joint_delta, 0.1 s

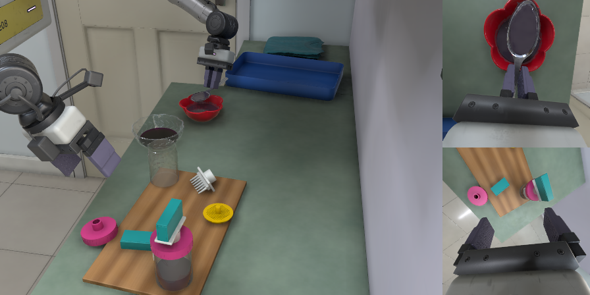R joints -3 68 8 131 71 -79 145, 407 -385 247, 42 21 -88, 87 -37 33, 94. L joints 55 61 -77 96 98 -66 102, 466 313 80, -11 -43 -90, -97 26 0, 10. Torso joints 390. Base. Camera 745 -1005 690, -16 84 -53, 98 18 -1

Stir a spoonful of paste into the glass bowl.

L500500500500500500500490 B500500500
